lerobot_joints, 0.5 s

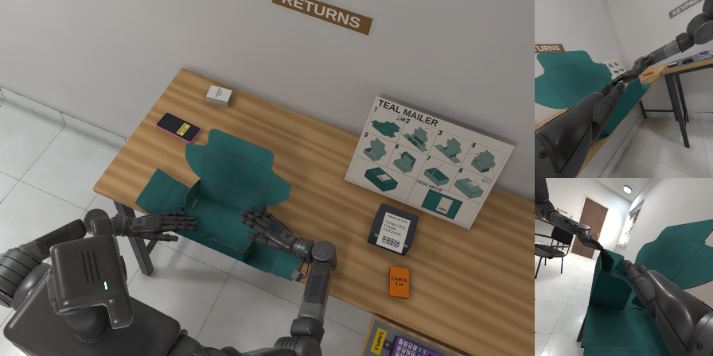R joints 34 26 -31 61 111 -75 -75, 473 -116 821, -15 60 -79, 29 79 54, 29, tips 55 104 74, 27 144 96, 4 153 102, -18 145 97, -39 125 82. L joints -2 41 -23 107 100 -37 -52, 353 110 823, 7 -61 -79, -60 60 -52, 28, tips 56 -104 74, 26 -143 97, 4 -151 106, -17 -142 101, -41 -123 85. Torso joints 328. Base. Camera -139 -363 2257, 49 19 -85, 43 -90 5
{"right_j1.pos": 34.0, "right_j2.pos": 26.2, "right_j3.pos": -30.5, "right_j4.pos": 60.5, "right_j5.pos": 110.6, "right_j6.pos": -74.9, "right_j7.pos": -75.3, "right_grip.pos": 31, "right_thumb_x.pos": 55.5, "right_thumb_y.pos": 104.1, "right_thumb_z.pos": 73.9, "right_index_x.pos": 26.8, "right_index_y.pos": 143.7, "right_index_z.pos": 96.5, "right_middle_x.pos": 4.4, "right_middle_y.pos": 153.2, "right_middle_z.pos": 102.2, "right_ring_x.pos": -18.0, "right_ring_y.pos": 145.2, "right_ring_z.pos": 97.1, "right_little_x.pos": -39.0, "right_little_y.pos": 125.3, "right_little_z.pos": 81.6, "left_j1.pos": -2.3, "left_j2.pos": 41.2, "left_j3.pos": -23.0, "left_j4.pos": 107.3, "left_j5.pos": 100.2, "left_j6.pos": -37.1, "left_j7.pos": -51.8, "left_grip.pos": 29, "left_thumb_x.pos": 55.7, "left_thumb_y.pos": -103.8, "left_thumb_z.pos": 74.5, "left_index_x.pos": 26.4, "left_index_y.pos": -143.3, "left_index_z.pos": 96.7, "left_middle_x.pos": 4.5, "left_middle_y.pos": -150.7, "left_middle_z.pos": 105.6, "left_ring_x.pos": -17.2, "left_ring_y.pos": -142.0, "left_ring_z.pos": 101.2, "left_little_x.pos": -40.6, "left_little_y.pos": -122.7, "left_little_z.pos": 85.2, "t1.pos": 327.9, "forward.pos": 0.0, "left.pos": 0.0, "turn_left.pos": 0.0}

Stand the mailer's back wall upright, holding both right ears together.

{"right_j1.pos": 31.7, "right_j2.pos": 25.2, "right_j3.pos": -29.1, "right_j4.pos": 59.8, "right_j5.pos": 109.6, "right_j6.pos": -74.4, "right_j7.pos": -87.8, "right_grip.pos": 31, "right_thumb_x.pos": 55.7, "right_thumb_y.pos": 104.7, "right_thumb_z.pos": 74.2, "right_index_x.pos": 26.9, "right_index_y.pos": 143.8, "right_index_z.pos": 96.3, "right_middle_x.pos": 4.4, "right_middle_y.pos": 153.3, "right_middle_z.pos": 102.0, "right_ring_x.pos": -18.1, "right_ring_y.pos": 145.2, "right_ring_z.pos": 97.1, "right_little_x.pos": -41.2, "right_little_y.pos": 119.8, "right_little_z.pos": 88.7, "left_j1.pos": -2.1, "left_j2.pos": 41.3, "left_j3.pos": -23.5, "left_j4.pos": 106.9, "left_j5.pos": 100.0, "left_j6.pos": -37.5, "left_j7.pos": -50.5, "left_grip.pos": 29, "left_thumb_x.pos": 55.1, "left_thumb_y.pos": -103.2, "left_thumb_z.pos": 75.0, "left_index_x.pos": 26.4, "left_index_y.pos": -143.3, "left_index_z.pos": 96.6, "left_middle_x.pos": 4.5, "left_middle_y.pos": -153.3, "left_middle_z.pos": 101.7, "left_ring_x.pos": -17.8, "left_ring_y.pos": -145.2, "left_ring_z.pos": 96.7, "left_little_x.pos": -40.8, "left_little_y.pos": -116.6, "left_little_z.pos": 90.3, "t1.pos": 327.5, "forward.pos": -0.1, "left.pos": -0.1, "turn_left.pos": 0.0}
